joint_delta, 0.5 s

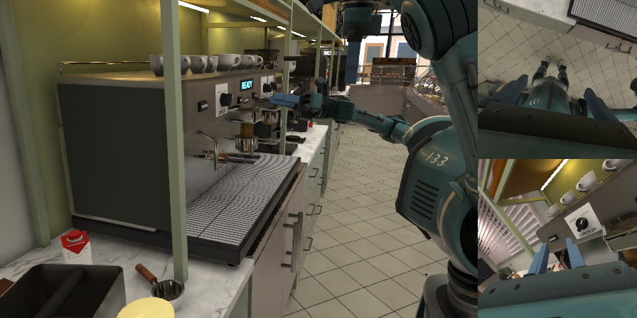R joints 69 80 -50 135 17 -33 -83, 486 -231 439, 91 36 18, 41 -85 -35, 34. L joints 153 9 -97 72 -30 111 -109, 288 2 519, 0 0 -100, 0 -100 0, 110. Torso joints 508. Camera 297 738 550, 28 -91 -29, -95 -30 1

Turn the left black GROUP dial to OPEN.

R550305498448521153582500 L500501500503500498501500 T501
